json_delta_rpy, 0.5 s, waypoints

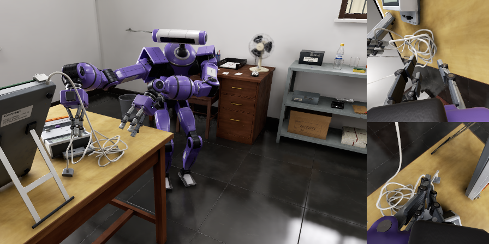R 796 -611 919, 56 -3 -83, -13 -99 -5, 0. L 702 -394 860, 50 -59 -64, -41 49 -77, 52. Camera 1815 -473 1376, -88 26 -40, 28 96 1

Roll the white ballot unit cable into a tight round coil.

{"right": {"position": {"x": 0.1, "y": 0.5, "z": 0.4}, "rotation": {"roll": 0.1, "pitch": -0.8, "yaw": 0.0}}, "left": {"position": {"x": -1.2, "y": 2.8, "z": 2.0}, "rotation": {"roll": 0.2, "pitch": 0.2, "yaw": 0.1}}}
